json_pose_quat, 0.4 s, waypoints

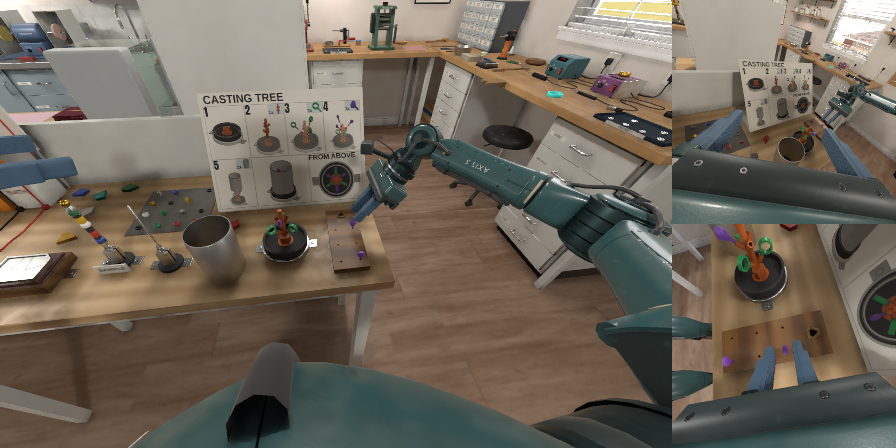R 533 -162 70, 5 59 -80, 100 -7 0, 25. L 452 277 313, 70 -65 -29, -68 -74 2, 110. Base. Camera 109 -17 461, 70 -15 -70, -21 -98 0
{"right": {"position": [0.533, -0.162, 0.070], "rotation": [0.212, -0.696, -0.646, -0.230], "gripper": 0.025}, "left": {"position": [0.452, 0.277, 0.313], "rotation": [0.225, 0.750, -0.286, 0.553], "gripper": 0.110}, "base": [0.000, 0.000, 0.000]}

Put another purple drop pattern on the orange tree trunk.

{"right": {"position": [0.533, -0.157, 0.051], "rotation": [0.211, -0.697, -0.647, -0.228], "gripper": 0.021}}
